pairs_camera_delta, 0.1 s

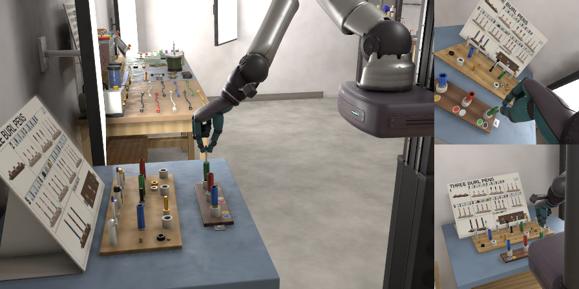R -28 8 1190, -5 95 30, -99 -1 -15, 0, tips 15 39 125, 16 56 126, 6 44 68, -10 41 61, -21 40 55. Base. Camera 514, -1 -95 -32

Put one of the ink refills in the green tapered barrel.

position x=+0 y=+16 z=+6 rotation rx=+0.0 ry=+0.0 rz=+0.1 grip=+1 thumb thumb_x=+0 thumb_y=+6 thumb_z=-2 index index_x=+1 index_y=-6 index_z=-2 middle middle_x=+0 middle_y=+0 middle_z=+0 ring ring_x=+0 ring_y=+0 ring_z=+0 little little_x=+0 little_y=+0 little_z=+0 | base forward=+0 left=+0 turn_left=+0.0
